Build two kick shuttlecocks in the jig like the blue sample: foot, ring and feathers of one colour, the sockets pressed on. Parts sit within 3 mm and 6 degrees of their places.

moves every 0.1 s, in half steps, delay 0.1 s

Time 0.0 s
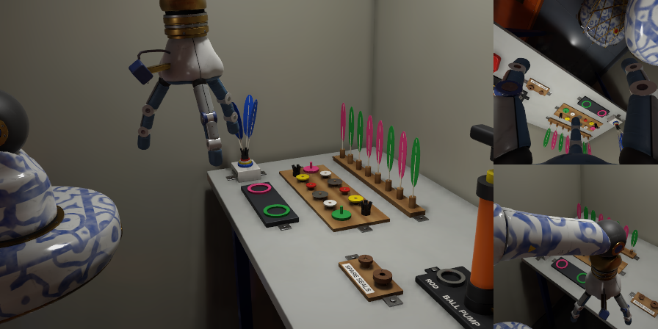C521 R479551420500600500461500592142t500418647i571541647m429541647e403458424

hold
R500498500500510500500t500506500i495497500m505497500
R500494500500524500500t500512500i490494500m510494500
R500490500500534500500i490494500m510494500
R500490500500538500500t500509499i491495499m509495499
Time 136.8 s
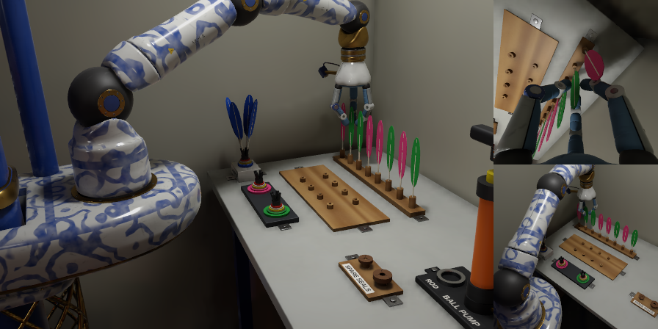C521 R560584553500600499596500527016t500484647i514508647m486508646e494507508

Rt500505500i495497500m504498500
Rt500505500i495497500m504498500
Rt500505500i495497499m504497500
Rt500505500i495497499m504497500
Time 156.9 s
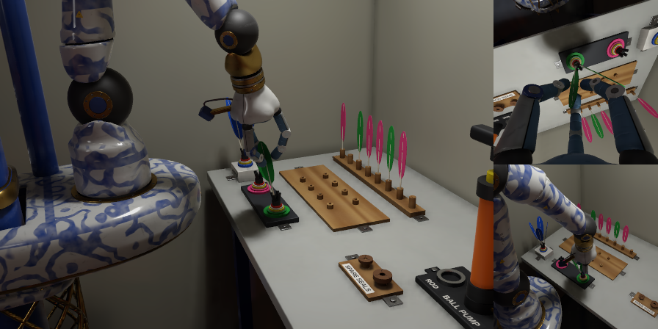C521 R504578477516596523545472585021t500481647i516509647m484509646e438459464

hold
R500498500
R498496499
R497488497
R497476492
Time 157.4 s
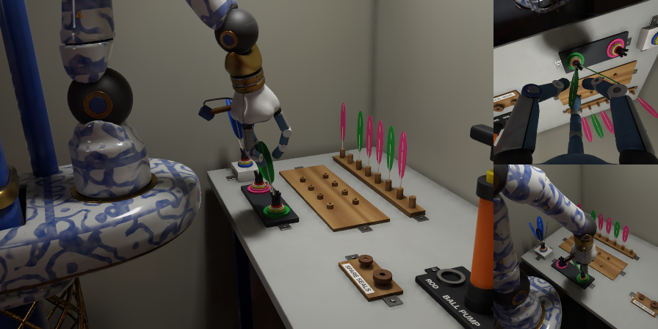C521 R504577477516596523545472585023t500480647i517510647m483510647e437458463

R493456489
R489436485
R505436491499504502500
R538452508498514506500
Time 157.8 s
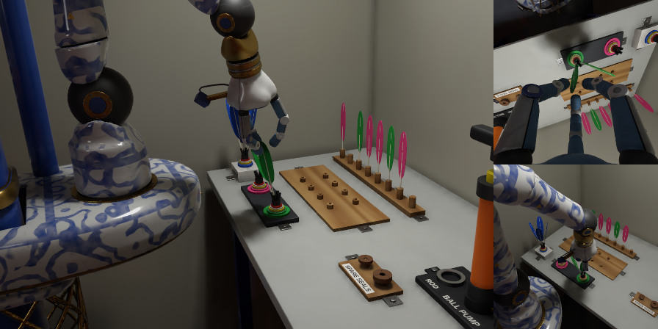C521 R502569475516596523545472585023t500480647i517510647m483510647e428458462

R569474526495522509500
R588492538494528511500
R597500543495530509500
R600504546495532509500
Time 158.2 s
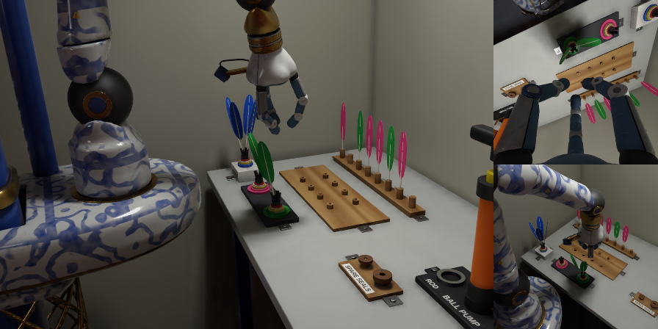C521 R514562479514597518558477578023t500480647i517510647m483510647e436458464

R600506546493532508500
R600508546493532508500
R600508546495532507500
R600508546495530507500
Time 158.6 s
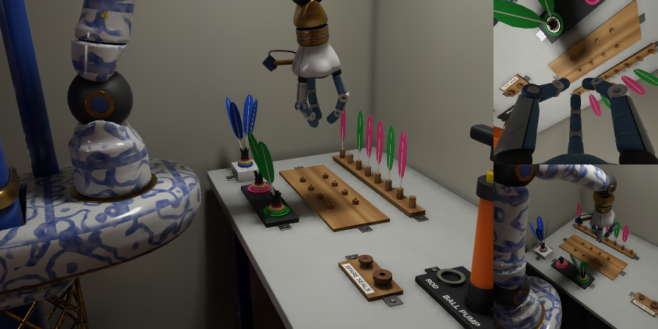C521 R535563488510599510576486563023t500480647i517510647m483510647e458463470

R600510546495530507500
R600510546493532506500
R600510546493532506500
R600510546493530508500
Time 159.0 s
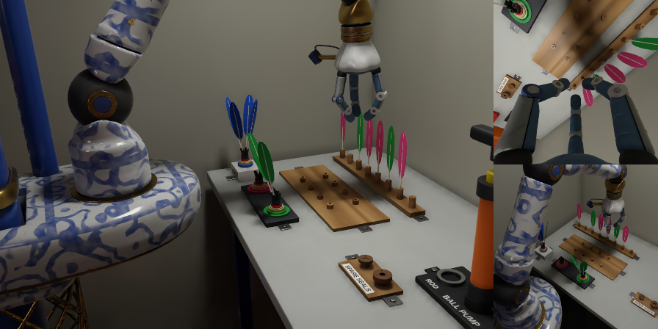C521 R555565498505600504589494545023t500480647i517510647m483510647e478474479

R584522538495526507500
R555546525497518503500
R527562512500508500500
R511568504
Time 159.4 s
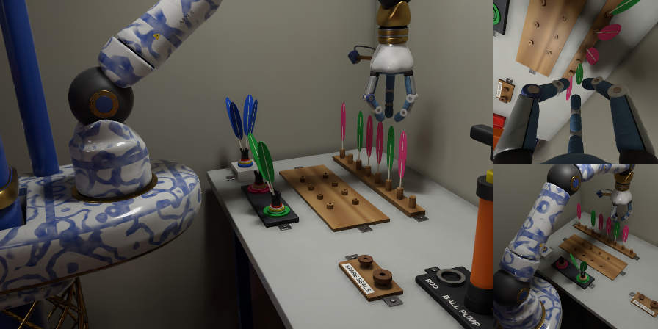C521 R572570506499600499596501528023t500480647i517510647m483510647e495491487

R502560501
R498542499
R500524500
R500512500
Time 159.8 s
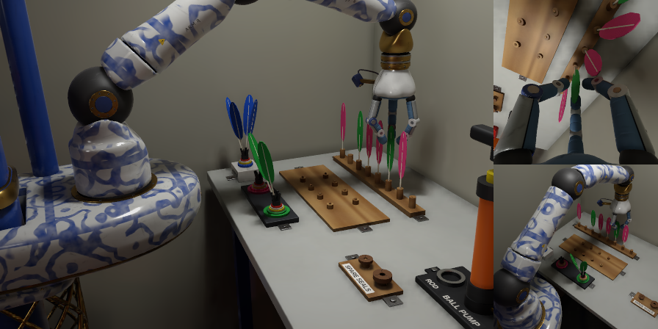C521 R573582507500600500596500527023t500480647i517510647m483510647e498496488

R500504500
hold
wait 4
Rt500506500i495497500m504498500
hold
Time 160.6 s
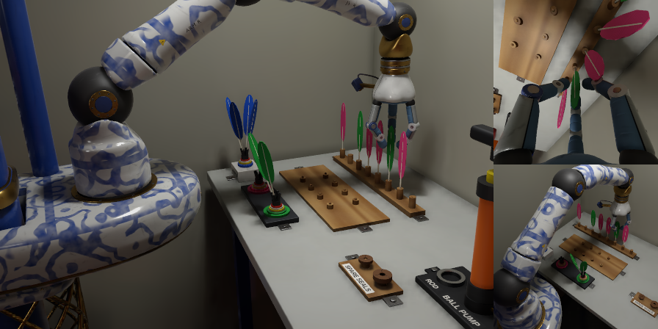C521 R573584507500600500596500527023t500480647i517510647m483510647e498496488

Rt500506500m504498500
Rt500506500i495497500m505497500
Rt500506500i495497500
Rt500506500i495497500m505497500
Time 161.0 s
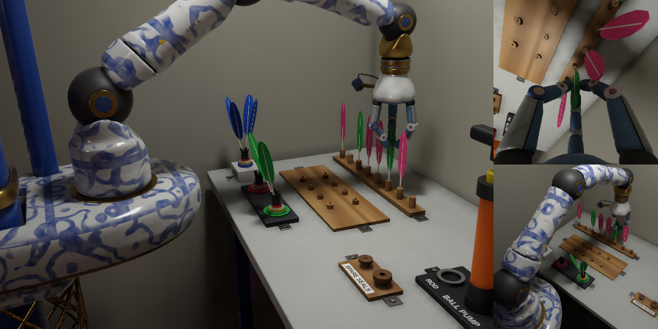C521 R573584507500600500596500527012t500487647i512507647m487508647e498496488

Rt500506500i495497500m505497500
Rt500501499i499499499m505497499
Rm506496499
Rt500505498i496497498m503497498
